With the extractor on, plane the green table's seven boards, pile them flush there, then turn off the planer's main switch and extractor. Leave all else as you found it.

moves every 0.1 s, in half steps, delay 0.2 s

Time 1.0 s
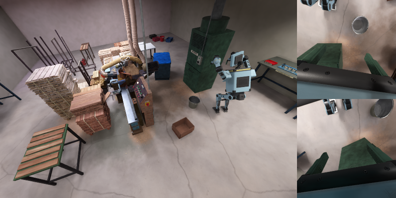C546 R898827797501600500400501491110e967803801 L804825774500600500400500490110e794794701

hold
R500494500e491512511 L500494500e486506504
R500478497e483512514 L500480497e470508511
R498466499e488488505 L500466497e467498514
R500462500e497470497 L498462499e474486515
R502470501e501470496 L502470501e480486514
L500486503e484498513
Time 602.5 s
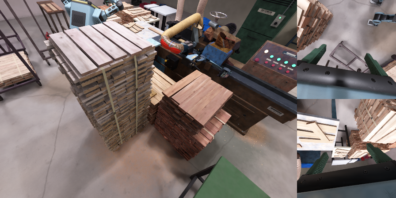C550 R363664891522579558407500536110e416643822 L236690929500600500465500406110e172667906

B540462513
B539463512
B539464512
B537465511
B536466511
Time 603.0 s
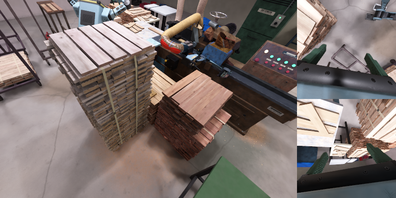C550 R385664909519579559405500531110e441643842 L257690940500600500469500405110e194667914

B534467511
B533469511
B530471510
B529473509
B526475508
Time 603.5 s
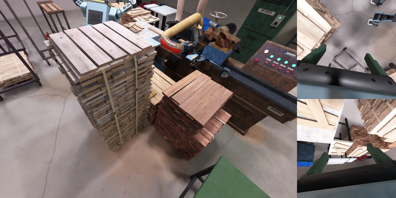C550 R404664925516579559404500527110e462643860 L274690951500600500473500404110e212667922

B524477507
B522479506
B520481506
B517484506
B514487505
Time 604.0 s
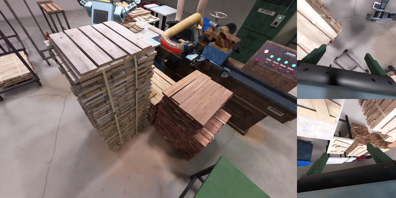C550 R417664936515579560403500525110e476643872 L287690959500600500476500403110e225667928

B512489504
B509491503
B507493502
hold
B501499500
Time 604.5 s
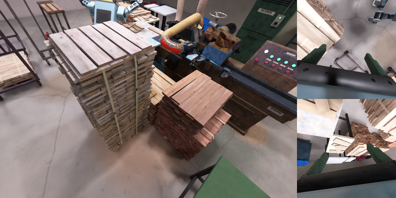C550 R423664943514579560403500523110e482643879 L292691963500600500478500403110e230667930

hold
hold
hold
hold
hold
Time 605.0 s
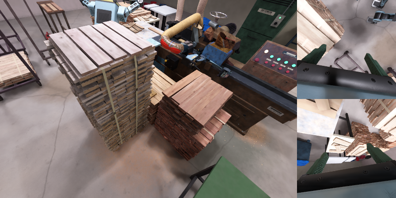C550 R423664943514579560403500523110e483643879 L293690963500600500478500403110e230667931

hold
hold
R524512490497494499492
R551526480495490498500
R575538470493486499500
